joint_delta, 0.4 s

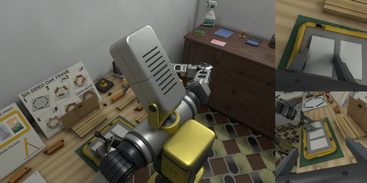R joints 44 68 -54 101 134 -62 100, 411 -191 185, 2 88 -47, 100 -2 0, 110. L joints 10 26 -57 128 -12 -95 -119, 356 102 42, 62 7 -79, 6 -100 -4, 59. Torso joints 444. Base. Camera -233 399 1014, 52 -52 -67, -72 -69 -3

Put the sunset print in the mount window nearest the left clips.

R500500500500500500500501 L499508507490511531505496 B500500500
